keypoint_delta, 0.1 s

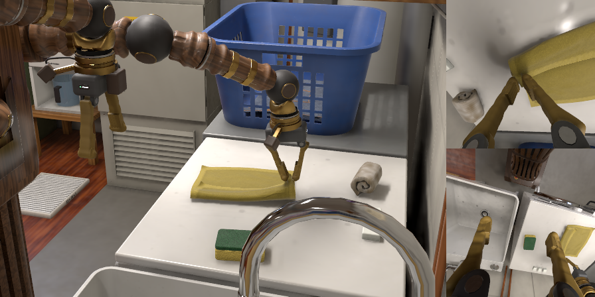R -208 400 923, 0 100 0, 28 0 96, 100. L 147 613 1196, 12 99 -1, -97 12 21, 7. Camera 670, 0 42 91, 100 1 0

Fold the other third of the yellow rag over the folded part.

R500500500500500501500500501 L502505521506499499497500504
